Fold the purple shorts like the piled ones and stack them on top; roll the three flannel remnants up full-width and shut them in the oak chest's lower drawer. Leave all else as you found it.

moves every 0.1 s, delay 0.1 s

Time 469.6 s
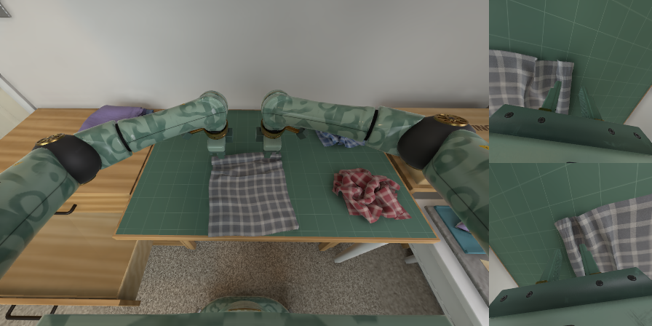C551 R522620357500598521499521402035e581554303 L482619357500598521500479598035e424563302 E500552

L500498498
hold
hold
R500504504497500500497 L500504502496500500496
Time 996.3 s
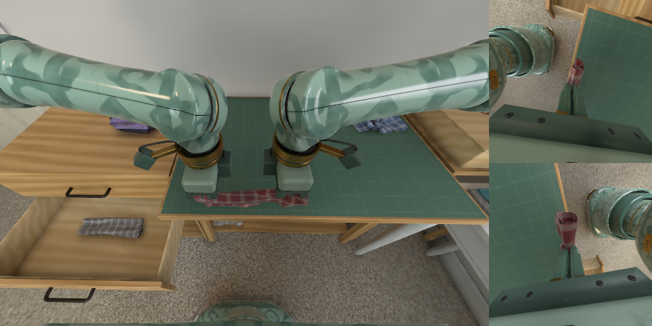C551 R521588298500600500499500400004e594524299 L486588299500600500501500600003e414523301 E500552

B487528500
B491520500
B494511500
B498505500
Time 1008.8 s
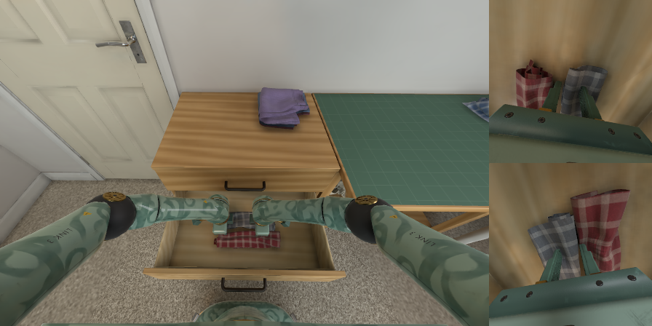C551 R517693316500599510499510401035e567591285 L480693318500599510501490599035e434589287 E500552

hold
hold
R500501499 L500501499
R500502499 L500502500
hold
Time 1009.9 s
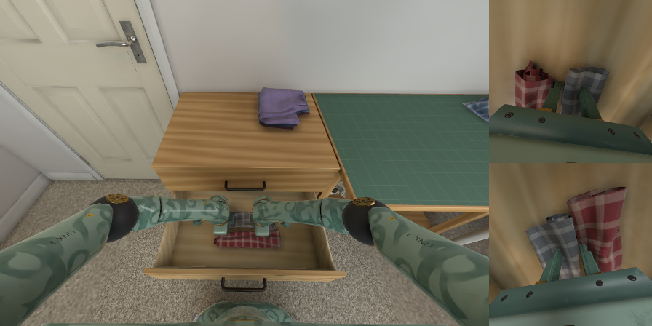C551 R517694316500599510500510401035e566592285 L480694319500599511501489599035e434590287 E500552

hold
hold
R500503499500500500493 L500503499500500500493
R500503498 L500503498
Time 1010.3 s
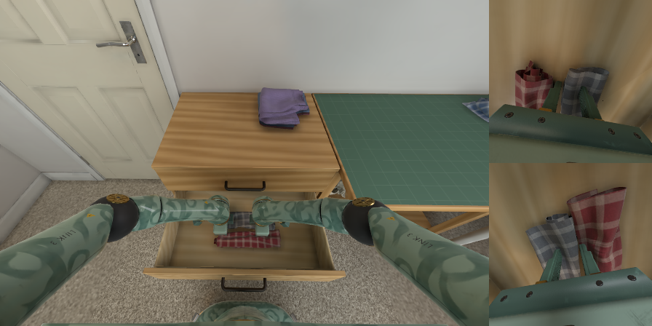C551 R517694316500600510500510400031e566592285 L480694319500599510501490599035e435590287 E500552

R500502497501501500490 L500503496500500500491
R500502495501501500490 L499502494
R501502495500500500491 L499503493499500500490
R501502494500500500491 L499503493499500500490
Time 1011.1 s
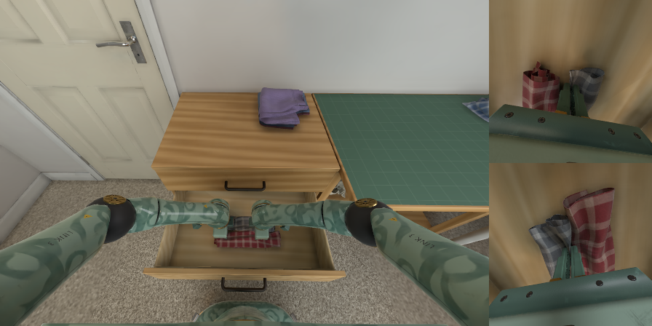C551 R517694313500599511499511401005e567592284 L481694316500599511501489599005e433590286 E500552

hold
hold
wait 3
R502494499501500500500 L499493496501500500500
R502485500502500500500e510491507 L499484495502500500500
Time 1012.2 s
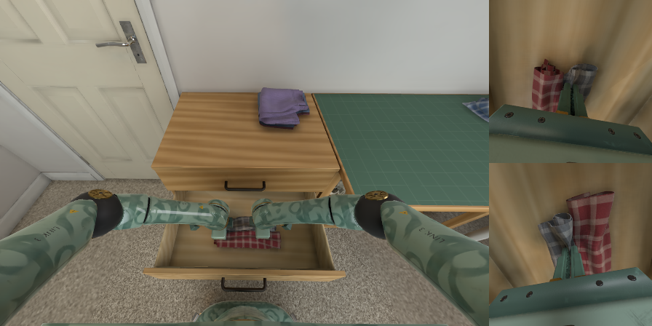C551 R517687313500599515500515401005e572588287 L481686314501599515501485599003e426587288 E500552

R500476497 L499476497
R500476497 L500476497e492486508
R500477497 L500477497
R501476497 L500477496
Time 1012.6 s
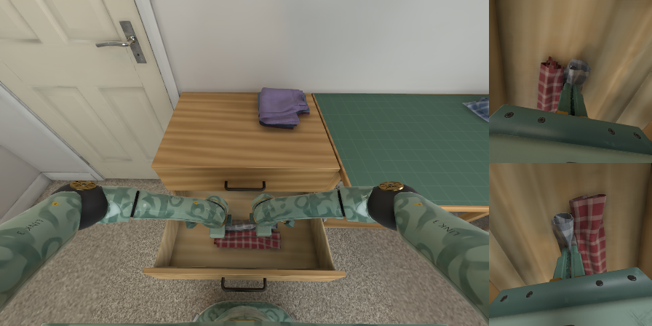C551 R517676312500599516500516401005e578583290 L481676312501599516501484599003e421581290 E500552

R500476496 L499477496
R500478497 L499478497
R500487498 L499486498
R501495499
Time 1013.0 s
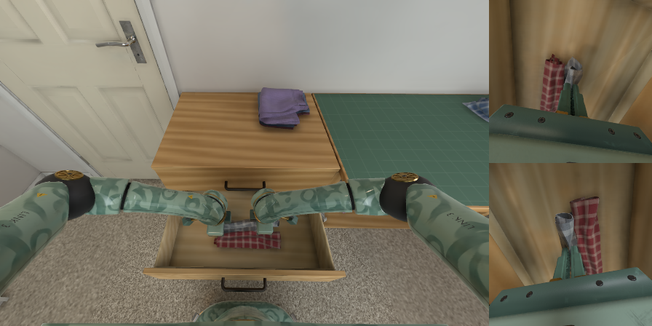C551 R517667311500599516500516401005e581579292 L480666311501599516501484599003e417576292 E500552

hold
L500500499
hold
hold
hold
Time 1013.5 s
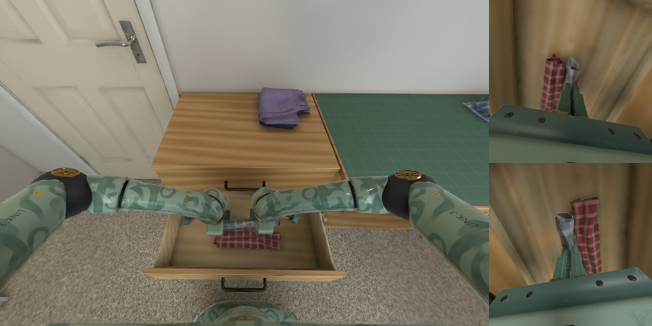C551 R517665311500599515500515401005e582578292 L480665311501599516501484599003e417576292 E500552

hold
R500483497 L500483497499500501500
R500466495499500500500 L500466495498500501500
R500456494498500500500e509474511 L500457494
R500457493e507473511 L499458493498499500500
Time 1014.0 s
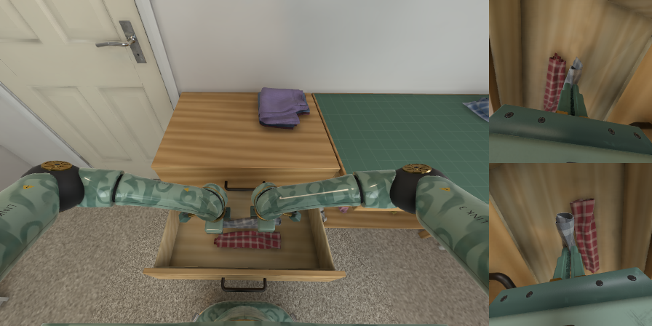C551 R517657309500599514500514401005e584575293 L481656310500599514501486599003e415572294 E500552

R499458493498500500500 L499458494498499500500
R499458494498500500500 L499458494498500500500
R500458494498500500500 L500459493498500501500
R500457494498500500500 L500458494497500501500
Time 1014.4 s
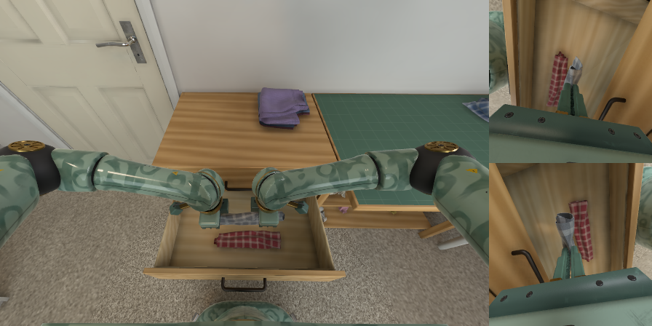C551 R517639307500599512500512401005e587564298 L480638307501599512501488599003e412562297 E500552

R500455496498500500500 L500455497
R500451499498500499500 L500451500498500500500
R500449501498500499500 L499450502
R500449502 L500450502498500500500
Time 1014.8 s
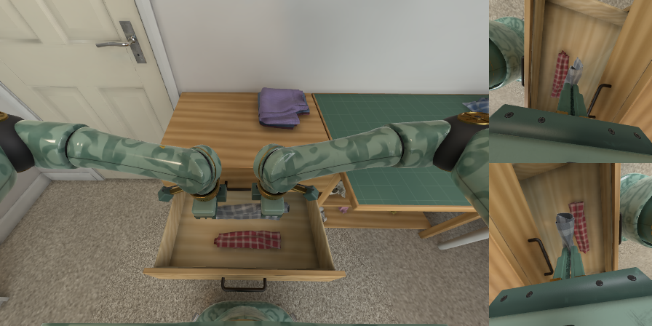C551 R517620306500600510500510400005e589551301 L480619306501600510501490600003e410550299 E500552

R500450502498500500500 L500451502
R500450502498500500500 L500450502498500501500
R499450502498500500500 L500450502
R500450501 L500451502498500501500
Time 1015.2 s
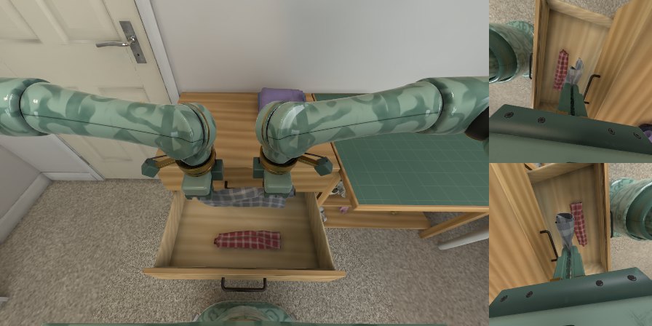C551 R517599307500600508500508400005e590535302 L480598307500600507501493600003e409534300 E500552

R500450501498500500500 L500450503
R500453501 L500453502498500500500
R500471501 L500471501
R500489500 L500489500
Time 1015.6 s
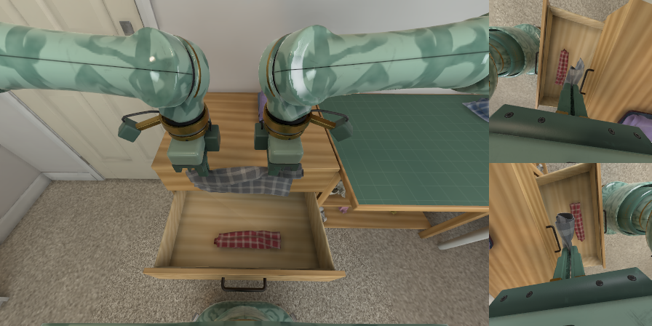C551 R517579308499600506500506400005e590521300 L480578308501600505501495600003e408519298 E500552

hold
hold
hold
B500498500
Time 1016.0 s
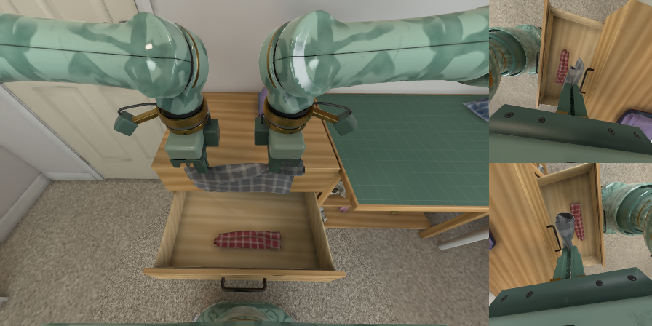C551 R517578308500600505500505400005e590519299 L481577308500600505501495600003e408518297 E500552

R500500500 B500492500
B500485500
B500477500
B500470500
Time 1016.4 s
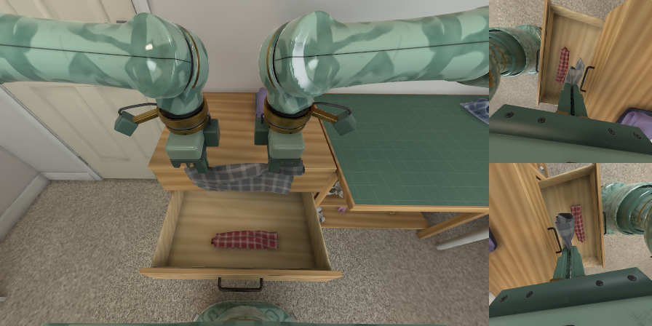C551 R517578308500600505500505400005e589519299 L481578308501600505501495600003e408518297 E500552

B500464500
B500458500
B500452500
B500447500
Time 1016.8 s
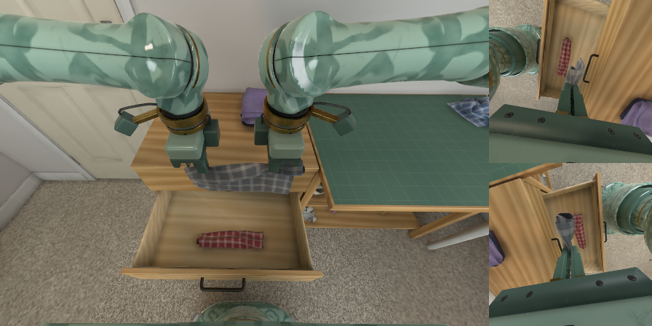C551 R517578308500600505500505400005e588519299 L481578308501600505501495600003e406518297 E500552

B500443500
B500439500
B500436500
B500434500
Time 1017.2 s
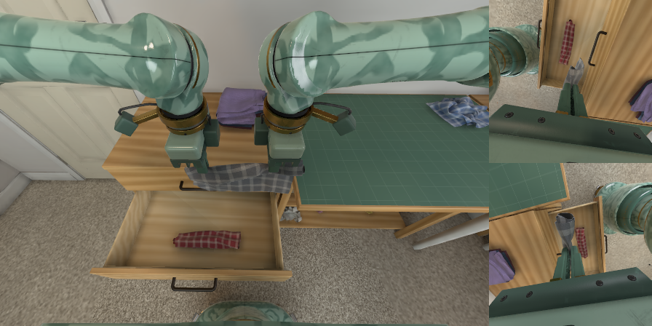C551 R517578308500600505500505400005e587519299 L481578308501600505501495600003e405518297 E500552

B500433500
B500432501
B500433500
B500434500
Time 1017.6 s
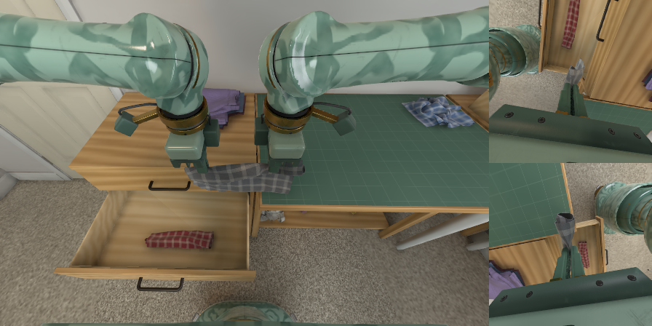C551 R517578308500600505500505400005e586519299 L481578308500600505501495600003e405518297 E500552

B500436500
B500440500
B500443500
B500447500
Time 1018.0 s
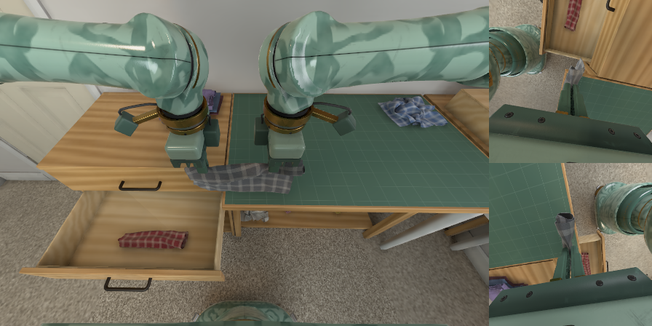C551 R517578308500600505500505400005e587519299 L480578308500600505501495600003e405518297 E500552

B500452500
B500458500
B500465500
B500471500
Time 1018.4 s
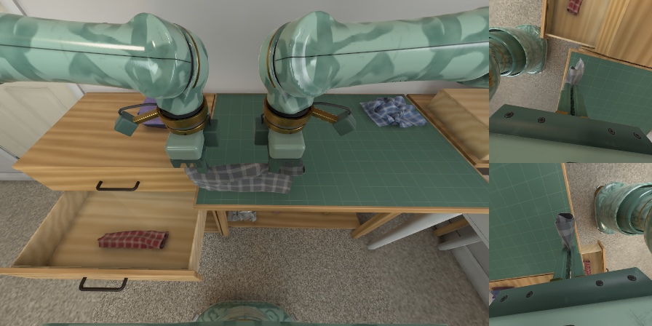C551 R517578308500600505500505400005e588519299 L480578308500600505501495600003e406518297 E500552

B500478500
B500485500
B500493500
B502495500
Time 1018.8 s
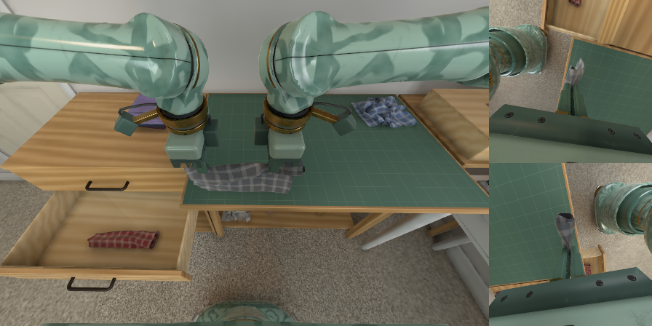C551 R517578308500600505500505400005e589519299 L480578308500600505501495600003e408518297 E500552

B505491500
B509482500
B512474500
L502500500 B516466500
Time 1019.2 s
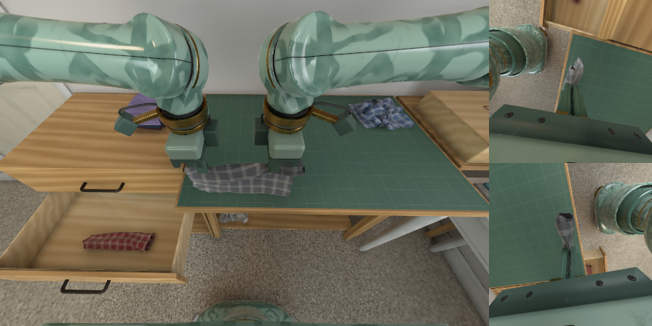C551 R517578308500600505500505400005e589519299 L481578308501600505501495600003e408518297 E500552

B519460500
B521456500
B522453500
B523451500
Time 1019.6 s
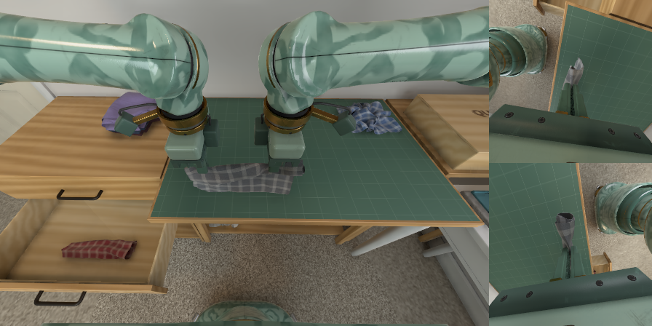C551 R517578308500600505500505400005e587519298 L480578308500600505501495600003e406518296 E500552

B523452500
B522454500
B521457500
B518462500
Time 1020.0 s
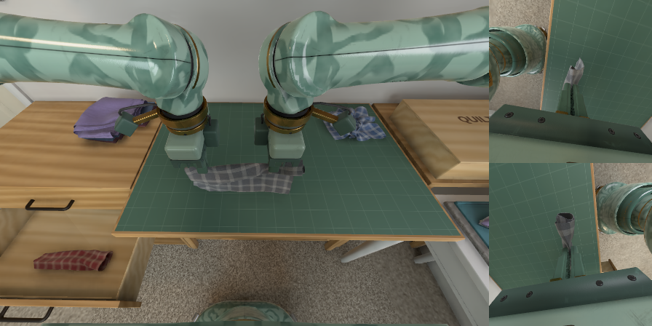C551 R517578308500600505500505400005e588519298 L480578308500600505501495600003e406518296 E500552

B515469500
B511477500
B507485500
hold
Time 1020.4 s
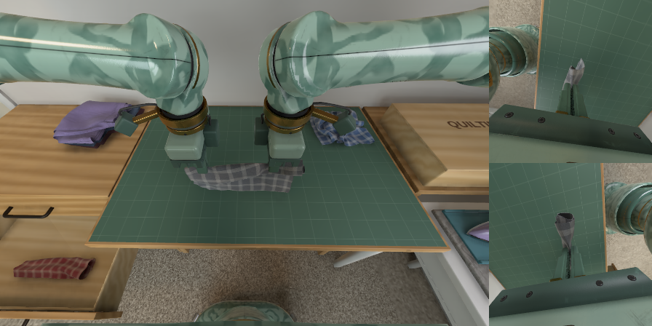C551 R517578308500600505500505400005e589519299 L480578308500600505501495600003e407518297 E500552

hold
hold
hold
hold
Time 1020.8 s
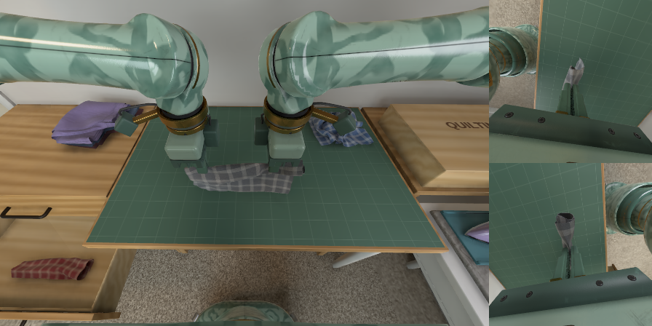C551 R517578308500600505500505400005e590519299 L481578308500600505501495600003e409518297 E500552

hold
hold
hold
hold
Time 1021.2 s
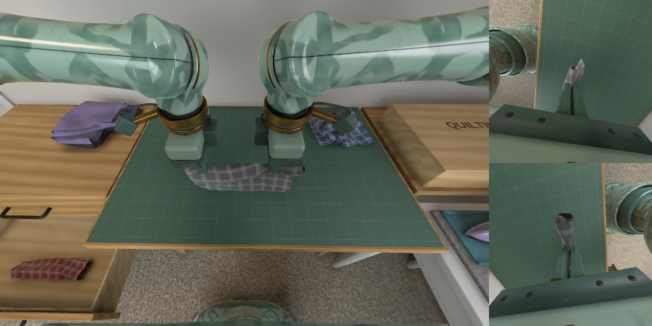C551 R517578308500600505500505400005e590519299 L480578308500600505501495600003e409518297 E500552

hold
hold
hold
hold
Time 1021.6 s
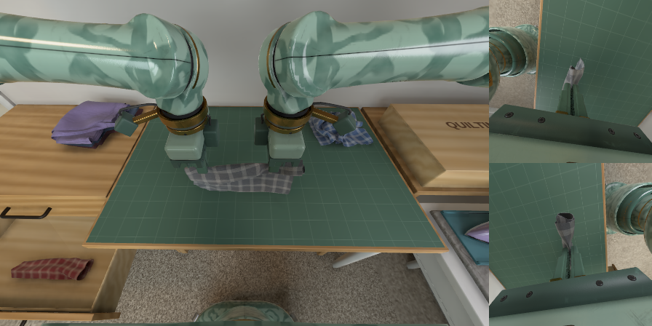C551 R517578308500600505500505400005e590519299 L480578308500600505501495600003e409518297 E500552

hold
hold
R500508507 L500508507
R500516514499500500500 L500516514
R500521518 L500521518499500500500
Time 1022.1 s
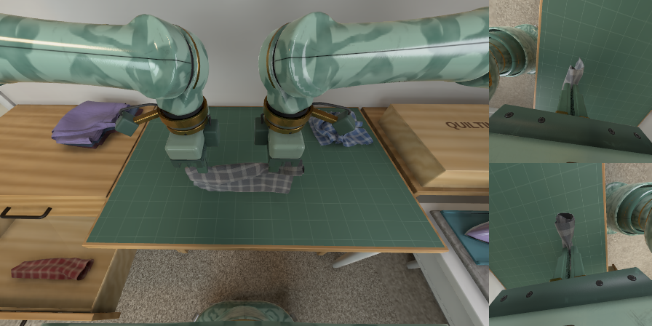C551 R517579309500600506500506400005e590520300 L481579310500600505501495600003e409519298 E500552

R500521519499500500500 L500521519
R501521519499500500500 L500521519499500500500
R501522520499500500500 L500522520499500500500
R501523521499500500500 L500523521499500500500
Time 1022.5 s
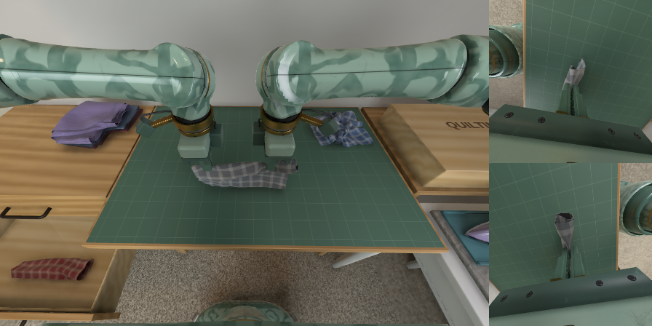C551 R517588317500600503500503400005e589527301 L481588317500600503501497600003e410526300 E500552

R500523522499500500500 L500523522499500500500
R500523522499500500500 L500523522499500500500
R501523521499500500500 L500523521499500500500
R501521522 L500521522
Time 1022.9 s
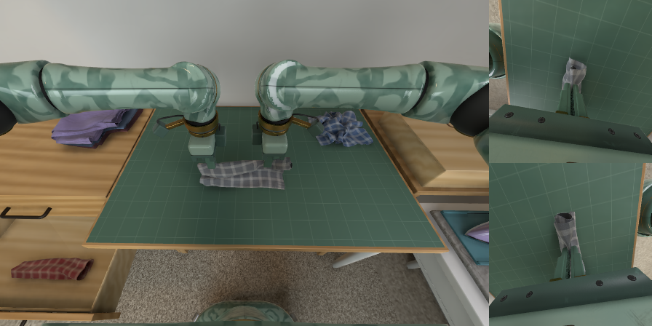C551 R517598326500600501500501400005e586536303 L481598327500600500501500600003e413534302 E500552

R500519523 L500518523
R500518524 L500517524
R501518524 L500518524
R501517524 L500518524
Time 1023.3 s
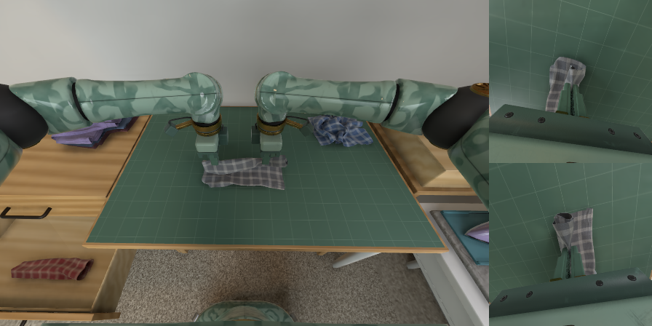C551 R517607336500600500500500400005e582543304 L481606336500600499501501600003e417541303 E500552

R500517523 L500517523
R500515521 L500515521
R500513518 L500513518
R500507511 L500507511
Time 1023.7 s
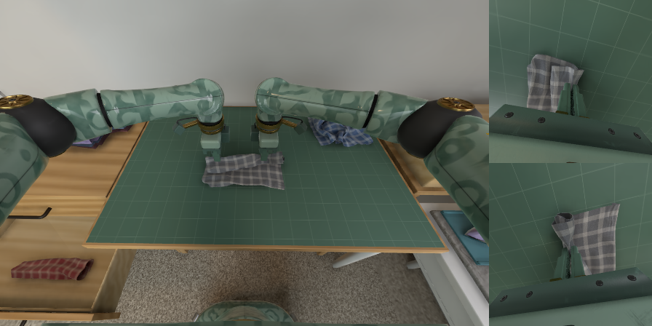C551 R518615345500600500500500400005e577548304 L481614345500600499501501600003e423547304 E500552

R500502504
hold
hold
hold
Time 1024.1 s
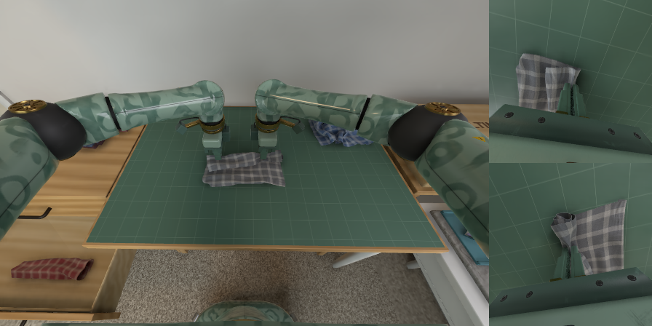C551 R517617348500600500500500400005e575550305 L481616348500600500501500600003e425548305 E500552

hold
R501499500500501500505 L500499500500500500507
hold
R500499499500500500500
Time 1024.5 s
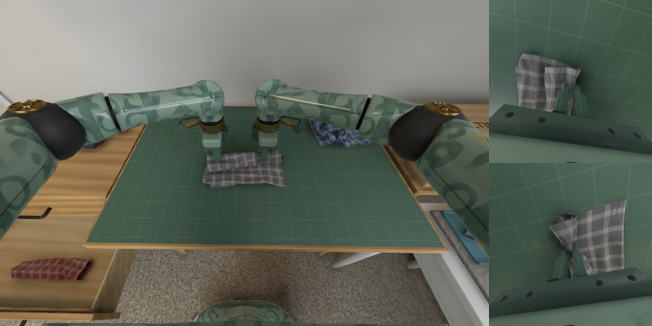C551 R518617348500600500499500400009e575550304 L481616349500600500501500600010e424548304 E500552

R499499499
R499499499500500500511 L500499499500500500510
L500498499
R500499500
hold
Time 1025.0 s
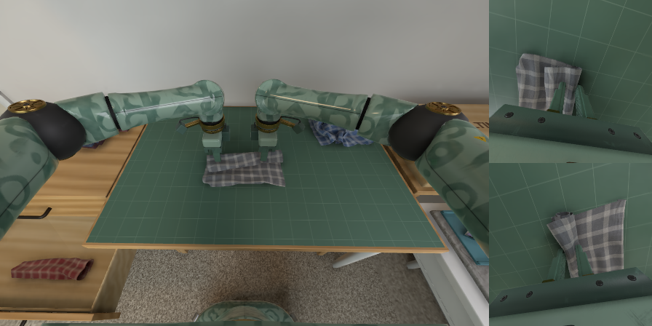C551 R518617348500600500499500400020e575550304 L481616348500600500501500600020e424548304 E500552

R500498499500500500510 L500499500500500500510
hold
hold
hold
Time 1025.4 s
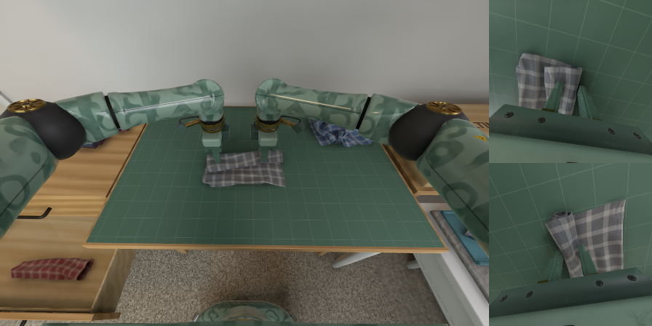C551 R518616348500600500499500400030e575549304 L481616349500600499501501600030e425548305 E500552

R500493498500500500504 L500493498501500500504
R501482496 L499483495
R501473494500500500504 L499474493500500500504
R501471493 L499471493
